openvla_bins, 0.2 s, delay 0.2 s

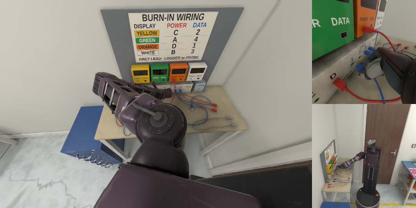R 69 -84 773, -11 3 99, 96 -25 11, 5, tips 13 26 105, 13 51 106, 6 38 52, -9 36 47, -18 35 43. Base. Head -78 52. Camera 608, 0 -61 -79

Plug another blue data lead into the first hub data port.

128 127 129 128 128 128 0 128 128 128 128 128 128 128 128 128 128 128 128 128 128 128 128 128 128 128 128
